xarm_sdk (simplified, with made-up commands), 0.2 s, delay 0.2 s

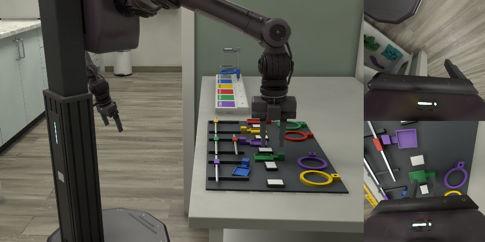R 122 -714 881, 5 0 -100, 65 -76 3, 36. L 220 268 638, 30 0 -96, 0 100 0, 110. Base. Camera -733 -1353 1305, 61 72 -33, 76 -65 -1
right.set_servo_cartesian([122.3, -713.9, 880.9, 178.2, -2.2, 40.6])
right.set_gripper_position(278)
left.set_servo_cartesian([220.3, 268.2, 637.9, 180.0, 17.2, -179.8])
left.set_gripper_position(850)
base.move(0.0, 0.0, 0.0)

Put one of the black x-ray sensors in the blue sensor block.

right.set_servo_cartesian([83.5, -743.9, 874.4, 180.0, 0.0, 48.1])
left.set_servo_cartesian([220.4, 268.5, 637.8, 180.0, 17.2, -179.8])
